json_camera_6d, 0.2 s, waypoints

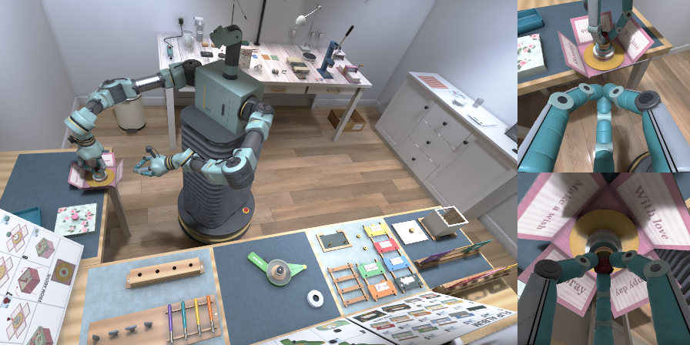R -688 -18 1110, -19 67 72, 79 -33 51, 16, tips 0 -16 146, 14 8 147, -14 8 146. L -510 -13 1099, -96 16 25, -9 -96 25, 0, tips 0 7 146, 5 -5 147, -8 -4 147. Base. Camera 987, 19 -66 -72
{"right": {"position": [-0.688, -0.018, 1.110], "rotation": [-0.580, -0.668, 0.466, 0.793, -0.331, 0.512], "gripper": 0.016, "thumb": [0.000, -0.016, 0.146], "index": [0.014, 0.008, 0.147], "middle": [-0.014, 0.008, 0.146]}, "left": {"position": [-0.510, -0.013, 1.099], "rotation": [-0.278, -0.216, -0.936, -0.093, -0.964, 0.250], "gripper": 0.000, "thumb": [0.000, 0.007, 0.146], "index": [0.005, -0.005, 0.147], "middle": [-0.008, -0.004, 0.147]}, "base": [0.000, 0.000, 0.000]}

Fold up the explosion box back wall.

{"right": {"position": [-0.688, -0.017, 1.110], "rotation": [-0.580, -0.667, 0.467, 0.793, -0.331, 0.512], "gripper": 0.018, "thumb": [0.000, -0.018, 0.146], "index": [0.016, 0.009, 0.147], "middle": [-0.016, 0.008, 0.146]}, "left": {"position": [-0.510, -0.013, 1.099], "rotation": [-0.278, -0.215, -0.936, -0.093, -0.964, 0.249], "gripper": 0.000, "thumb": [0.000, 0.003, 0.145], "index": [0.001, -0.002, 0.144], "middle": [-0.002, -0.002, 0.145]}, "base": [0.000, 0.000, 0.000]}
